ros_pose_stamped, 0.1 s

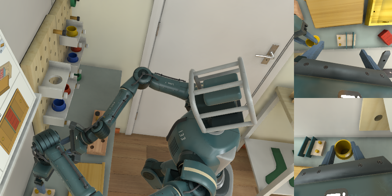R 580 166 112, 70 41 -59, 51 -86 0, 47. L 511 328 243, 0 0 -100, 0 100 0, 110. Base. Camera 228 693 1133, 6 -69 -72, -94 -28 18
right_pose: {position: {x: 0.5803, y: 0.1663, z: 0.1123}, orientation: {x: -0.859, y: -0.234, z: -0.439, w: 0.119}}
right_gripper: {position: 0.0471}
left_pose: {position: {x: 0.5109, y: 0.3285, z: 0.2429}, orientation: {x: 0.000, y: -1.000, z: 0.000, w: 0.000}}
left_gripper: {position: 0.1100}
base: {forward: 0.0000, left: 0.0000, turn_left: 0.000}

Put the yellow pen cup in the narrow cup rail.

right_pose: {position: {x: 0.5687, y: 0.1526, z: 0.1724}, orientation: {x: -0.862, y: -0.226, z: -0.439, w: 0.116}}
right_gripper: {position: 0.0376}
left_pose: {position: {x: 0.5108, y: 0.3283, z: 0.2430}, orientation: {x: 0.000, y: -1.000, z: 0.000, w: 0.000}}
base: {forward: 0.0002, left: 0.0001, turn_left: 0.000}
